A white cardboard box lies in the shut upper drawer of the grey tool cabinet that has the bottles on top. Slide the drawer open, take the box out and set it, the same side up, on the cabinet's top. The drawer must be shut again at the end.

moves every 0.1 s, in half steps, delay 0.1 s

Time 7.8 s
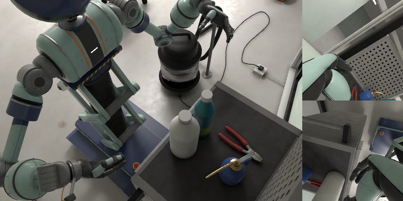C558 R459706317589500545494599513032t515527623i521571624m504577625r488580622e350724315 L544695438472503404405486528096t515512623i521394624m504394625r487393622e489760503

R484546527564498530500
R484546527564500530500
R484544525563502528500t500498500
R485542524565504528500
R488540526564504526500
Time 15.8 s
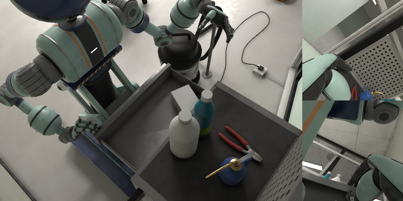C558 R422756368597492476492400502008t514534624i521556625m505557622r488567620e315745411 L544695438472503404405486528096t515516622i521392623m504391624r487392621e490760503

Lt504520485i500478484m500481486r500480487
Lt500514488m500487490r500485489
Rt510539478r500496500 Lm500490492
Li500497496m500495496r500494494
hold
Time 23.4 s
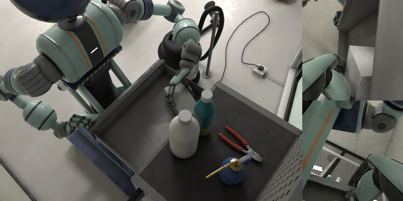C558 R415756374597492476492400502008t515534624i520556625m504557622r487567620e311738414 L512757402526568431591507542086t515499626i521396623m504400625r488400622e505737522

Lt501462499i500524505r500503500
hold
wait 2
L488498509499498498500
L476492515499494498500
L466480523499492498500
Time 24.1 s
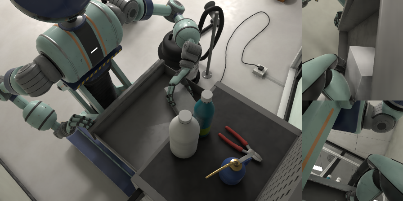C558 R415756374597492476492400502008t515534624i520556625m504557622r487567620e311738414 L511757402526568431590508542086t515500626i520396623m504401625r488403622e505737523

L465464526t500462499i500524504
L473440525500502500500
L487420522500508500500
L502404523498510501500
L513396525
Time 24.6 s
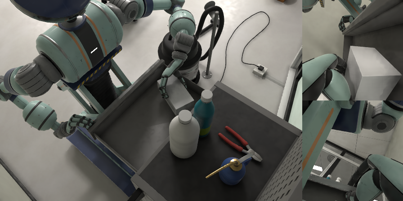C558 R415756374597492476492400502008t515534624i520556625m504557622r487567620e311738414 L504744408526568432591507542086t515500626i521396624m504401625r488403622e507726529

L525398523500496500500
L538408516500484500500
L546430503498474501500
L549454493498466501500
L553472481497462499500
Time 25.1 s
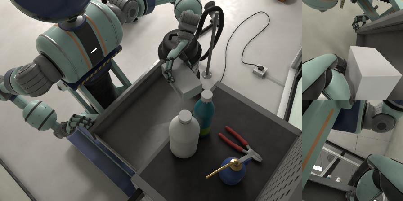C558 R415756374597492476492400502008t515534624i520556625m504557622r487567620e311738414 L514722410534568435585508552086t514500626i521396624m504401625r488403622e514715528

L558482471499462498500
L564488460499464498500
L572492451498466501500
L576498445498474501500
L578500444499482498500
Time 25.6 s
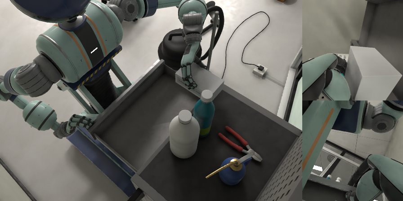C558 R415756374597492476492400502008t515534624i520556625m504557622r487567620e311738414 L532719399552568449564508577086t514500626i521396624m504401625r488403622e522720514

L574500446499492498500
L568500452499502498500
L563504456500506500500
L554506461497508499500t500463500i499524504m500523499
L545508467497508499500
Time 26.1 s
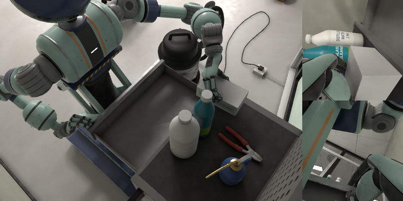C558 R415756374597492476492400502008t515534624i520556625m504557622r487567620e311738414 L551720385554569451562507578086t514500626i521396624m504401625r488403622e527724497

L541512472499506498500
L531518480
L521522486500502500500
L510522492
L504516499
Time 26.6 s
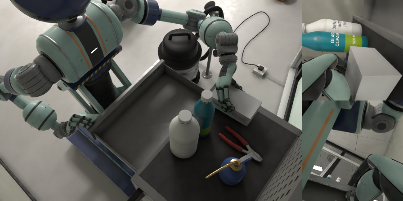C558 R415756374597492476492400502008t515534624i520556625m504557622r487567620e311738414 L559724378552568449565507576087t514501625i521397624m504402626r488403622e528725491

Rt510540477i499476488m500495498r499498501 L501508504
hold
hold
Ri498477489 L497496503
Lt501463500
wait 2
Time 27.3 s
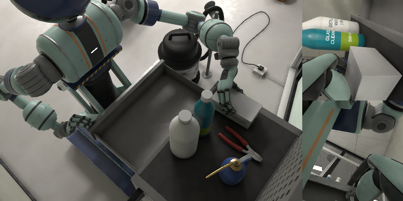C558 R415756374597492476492400502008t514534624i520556626m504558622r487568621e311738414 L560727378552568449565507575087t514501625i521397624m504402626r488403622e527727490

Ri499476488r499497500 L496494501
hold
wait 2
L498500505
L498504505
L498508505
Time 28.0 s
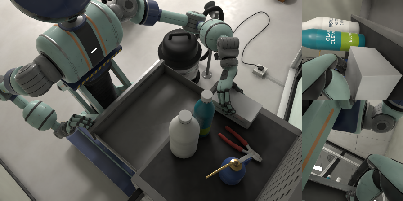C558 R415756374597492476492400502008t514534624i520556626m504558622r487568621e311738414 L560727377552568449565507575087t514501625i521397624m504402626r488403622e527727490

L497508503
L497508503
L497508503
L498510505
R499498503500500500500 L497496503
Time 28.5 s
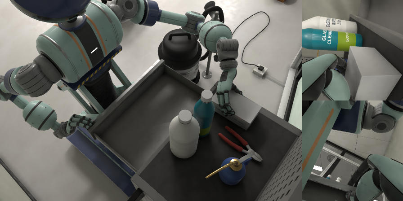C558 R415756374597492476492400502008t514534624i520556626m504558622r487568621e311738414 L560729377552568448565507575087t514501625i520397624m504402626r488403622e527728491

hold
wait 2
Lt500464500i500524504m501524499
hold
Lt500466500i500523504m500520499
R507498495 L499500504t500484502i500511503m500511500
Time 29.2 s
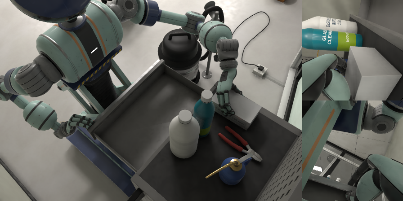C558 R415756374597491476491400503008t515534624i520556626m504558622r487567621e312739415 L560729377552568449565507575086t514501625i520397624m505402627r488403622e527728490

R518498485 Lt500500501i499500500m500500499
R534498471 Lt500500501m500499500r500499500
R548496457 Lt500497501i500501501
R563496445 L497492503t500495501i500502501m500501500r500498500
R574496435 L492480507t500496501i500502501m499500500r500497500
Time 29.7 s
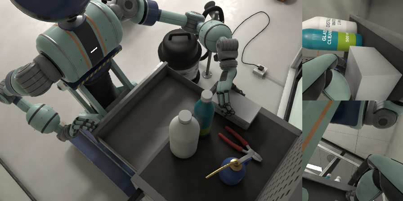C558 R422756368597491476491400504007t515534624i520556626m504558622r487567620e317747409 L560729378552568449565507575096t514508624i520391622m504399626r488402622e527728491

R579494429 L486462514t500499500i500501500m500496499r500494500
R580494427 L480448522t500507497i501496499m500490497r500489498
R581494424 L474438535t500514495i501493497m500488495r500488496
R581494424 L466434548t501515493i501492495m500488493r500488494
R577494425 L462436560t500513493i500492494m500489493r500490494
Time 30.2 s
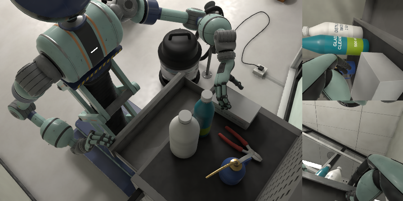C558 R443756350597491476491400504008t515534624i520556625m504557622r488567620e333762395 L556718383552568449565507576096t514515621i521388621m504388622r488389619e528722496

R569492431 L459448570t498508495m500494496r500493495
R561492438 L461458574500502500500
R554492444 L463466569t501502499
R546492450 L467470561
R538492457m500495497r499499501 L471476555
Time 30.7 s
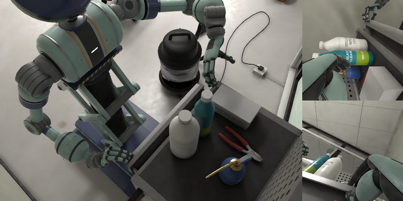C558 R461756334597491476491400504008t516533624i521556625m504557622r488567620e348769382 L546706401552568448566507575096t514526615i521381616m504381617r488380613e525713513

R526492465 L476480547
R515492476 L480484539
R508492482 L484488527
R505492483
R502492487 L496498506
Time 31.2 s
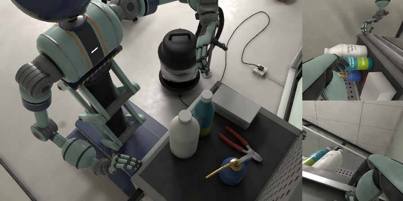C558 R468756328597491476492400504008t516533624i521555625m504557622r488566620e354771377 L542702410552568448566507575096t515526615i521381616m504381617r487380613e521708522

hold
hold
hold
hold
R490492497t506530487i499484493m500497499
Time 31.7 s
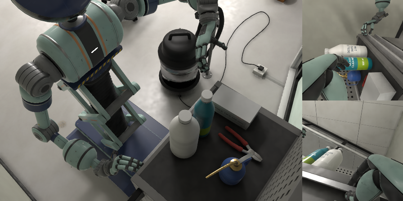C558 R469756328597491476492400504008t516533624i521556625m503557622r488567621e354771377 L542702410552568448566507575096t515526615i521381616m504381617r487380613e521708522

R489492498t502509497i500495498m500499499r500500501
Rt500499500i500501500m500501500r500501500
R489492500502500499500
Rt499502499i500502500m500502500r500502500
R491498505t499503499i500502500m500502500r500502500
R483500511t499502498i500504500m500504500r500504500
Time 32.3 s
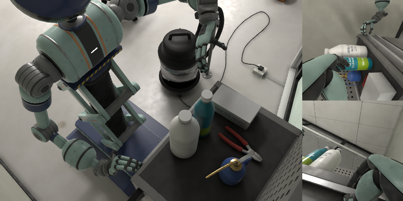C558 R468755327597491476492400503016t516527625i521557625m503558621r488568621e353770377 L542702410552568448566507575096t515526615i521381616m504381617r487380613e521708522

R468500518t499499499i500509500m500509502r500507500
R451500530t500496499i500513500m500513503r500511501
R441500538t500491500i500514500m500515503r500512501
R436500540i500511500m500512502r500510501
R436500540r500505500e458484532
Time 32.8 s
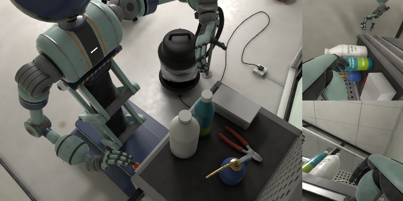C558 R456755334597492476492400503041t515519624i521574625m503576625r488583622e342767384 L541702410552568448566507575096t515526615i521381616m504381617r487380613e521708522

R440500539m501502500r500501500e464484530
R448500533m501499500r500498500e472486523
R455500529m500498500e478488514
R466500523r500497500e486492509
R479500514r500497500e498498501
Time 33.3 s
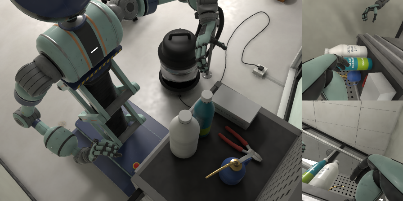C558 R443756343597492476492400502044t515517624i521576625m504577625r488582622e331762392 L541702410552568448566507575096t515526615i521381616m504381617r487380613e521708522

Rr500497500e508504493
Rr500497500
Rr500497500
R498498501
hold
